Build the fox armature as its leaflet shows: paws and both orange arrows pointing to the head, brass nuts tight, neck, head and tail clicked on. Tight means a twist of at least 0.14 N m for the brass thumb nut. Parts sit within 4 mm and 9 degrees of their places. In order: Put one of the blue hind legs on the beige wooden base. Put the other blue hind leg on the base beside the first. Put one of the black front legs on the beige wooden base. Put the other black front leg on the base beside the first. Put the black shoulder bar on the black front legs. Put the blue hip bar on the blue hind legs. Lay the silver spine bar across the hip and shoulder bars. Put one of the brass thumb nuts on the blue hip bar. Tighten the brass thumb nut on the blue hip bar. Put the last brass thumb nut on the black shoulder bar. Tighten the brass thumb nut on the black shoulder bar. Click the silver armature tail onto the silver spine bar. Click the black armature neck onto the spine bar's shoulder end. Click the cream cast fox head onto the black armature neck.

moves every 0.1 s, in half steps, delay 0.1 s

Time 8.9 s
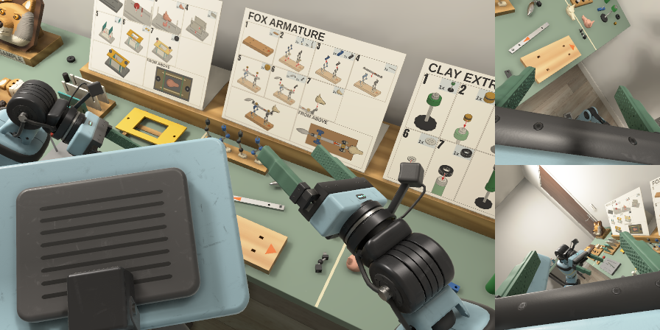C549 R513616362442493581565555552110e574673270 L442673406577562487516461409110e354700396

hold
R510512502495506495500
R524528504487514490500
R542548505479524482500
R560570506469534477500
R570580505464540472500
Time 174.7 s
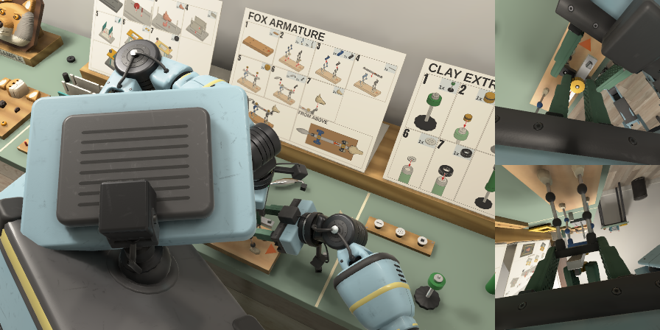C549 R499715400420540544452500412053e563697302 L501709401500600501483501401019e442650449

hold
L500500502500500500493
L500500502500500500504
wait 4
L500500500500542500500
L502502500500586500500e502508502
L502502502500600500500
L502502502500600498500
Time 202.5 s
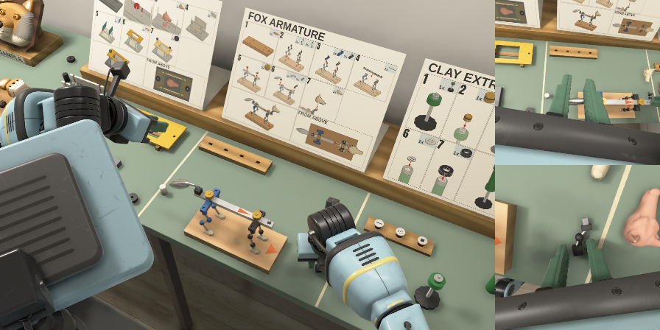C549 R535739385499598518600501500026e558674303 L451665427542571557579502439018e365669408

R500502500
hold
hold
R500500500500500500474
hold
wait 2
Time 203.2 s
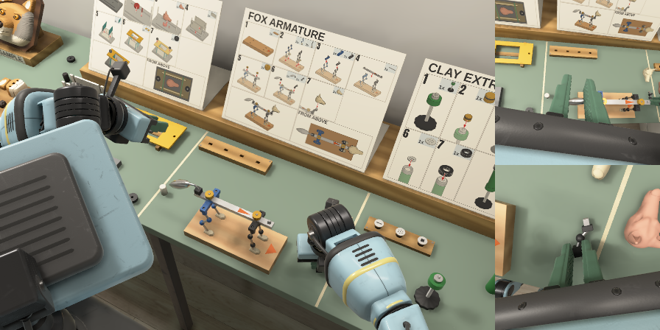C549 R535740385499598518600500500013e557675303 L451665427542571557579502439018e365669408

hold
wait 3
Re500490502
Re499474504
Re499468504
Re497466506
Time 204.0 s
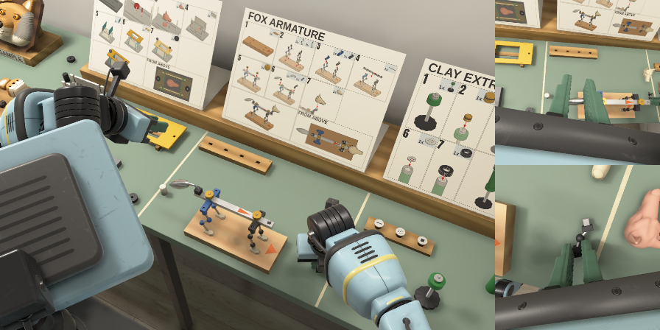C549 R535740386499598518600501500013e557672303 L451665427542571557579502439018e365669408

Re495464507
R500496500e495466505 L502502498498498500512
R502476500504498501500e504476490 L507510497490492496500
R510454504513496504500e512482476 L513516494481486491500
R525442508530492513500 L520526489470476485500e520508501
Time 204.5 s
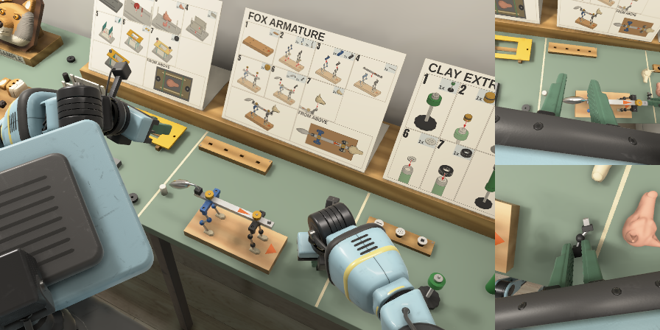C549 R535736386499598520600501501013e557664304 L452667426542572555582497442030e366670408

R537442508547488522500 L527534486461468481500e518502501
R549458496557488524500 L531540485456464483500
R557470485562490518500 L531540485454462482500
R560470480565494511500 L531542483454460484500e524508500
R557460477566498503500 L529542484454458486500e522504500
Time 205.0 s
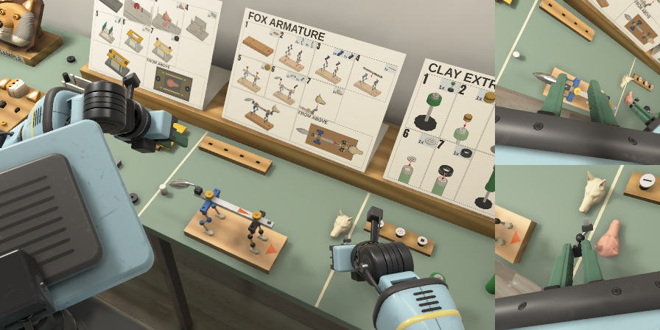C549 R548724385481576562598513515013e566668278 L460677422540584537592466479030e373673409

R548452480566502495500 L529540484455456489500e529514499
R539446484565506488500 L529540484455456491500e537526496
R524442492563508484500e494502448 L529538484456456495500e535524496
R506440499559510483500e498488475 L529538484458458497500
R487442508557512485500e501486506 L527536486462458500500
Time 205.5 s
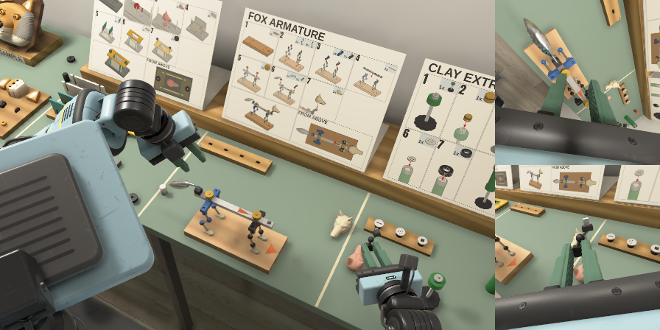C549 R558709380488527596599494514013e566674254 L468688418536592516585461534030e382677408

R475448516553516484500 L527534486464458500500
R447452524553520486500 L527538484463456504500e527508494
R426460530550526492500 L529538484460456508500e525500494
R410472530541528499500 L527534486462456508500e530506493
R402488526532526505500 L527534486465460506500
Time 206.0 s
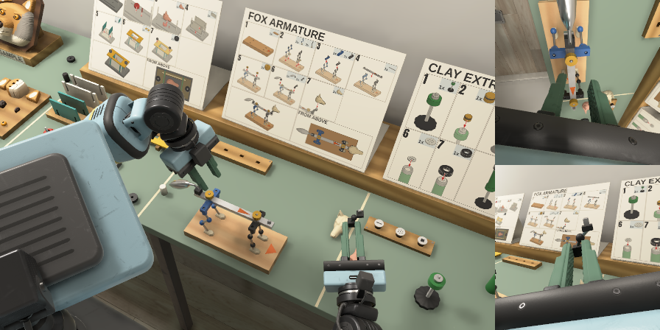C549 R546696386509480597597481487013e567675264 L476698414530595495562484577030e390680406

R402500518521526509500 L522532487475472504500
R403508512512526514500 L515528492487484504500
R404516504503524517500e456552604 L507518495
R403520498495522517500 L502506498500498500500
R412520494491518517500
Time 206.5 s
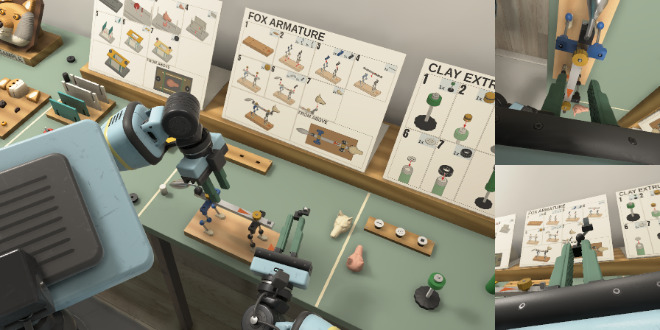C549 R519698389534471589593495463013e559689293 L481705412529595485546500589030e396684404

R429520490488516514500
R451514492490510509500 L500500500
R470510495495506505500
R486506498
hold
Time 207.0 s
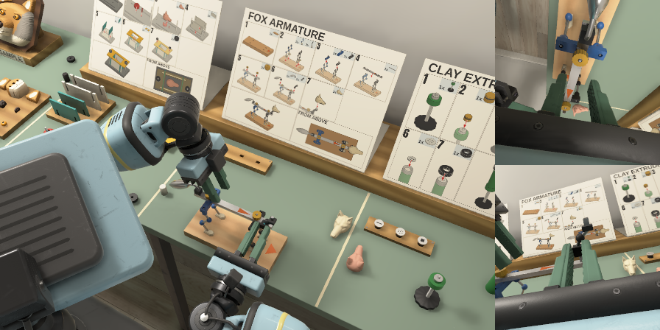C549 R503703388546482587588500453013e548699309 L480705412529595486546499589030e395684404

hold
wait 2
R508504515498500500500 L501514496498500498500
R516508529e501490504 L501530492498502498500
R516508527e501490504 L503534492
R513506518 L507530493
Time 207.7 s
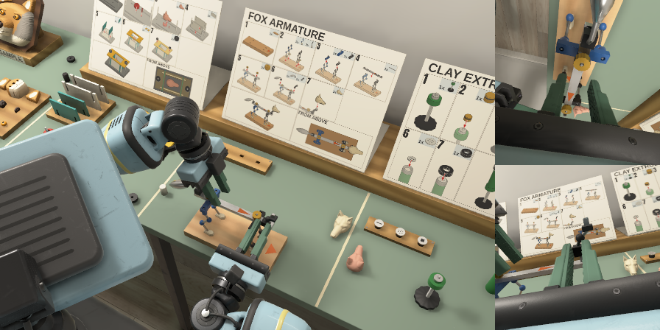C549 R505704391547483587588500453013e547698310 L481708411530594485547499588030e395687404

R507504509 L507524493
L505516497
L502508498
hold
hold
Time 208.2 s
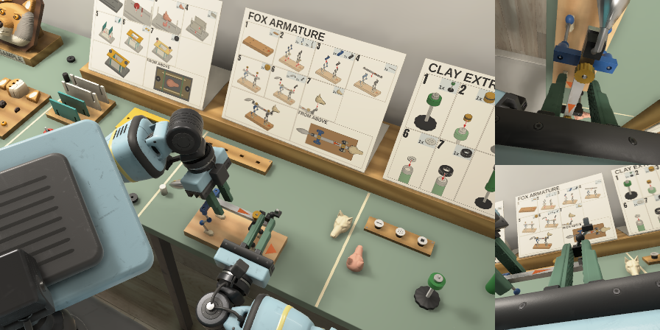C549 R507704393546483587588500453013e548698310 L482714410530594485547499588030e395690403

hold
L500500500500500500495
hold
L500500500500500500495
L500500500500500500495
L500500500500500500495
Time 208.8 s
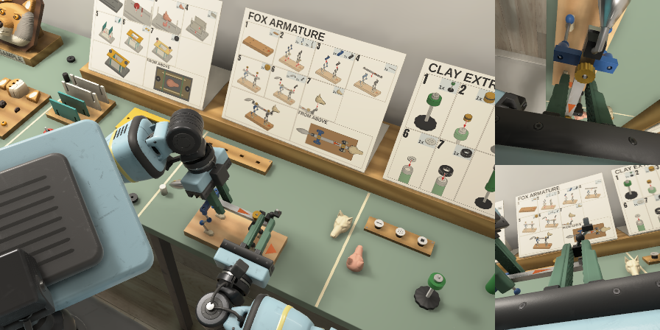C549 R507704393546483587588500453013e548698310 L482714409530594485547499588023e395690403

L500500500500500500495
L500500500500500500495
L500500500500500500495
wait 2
L500500500500500500496
hold
L500500500500500500505
hold
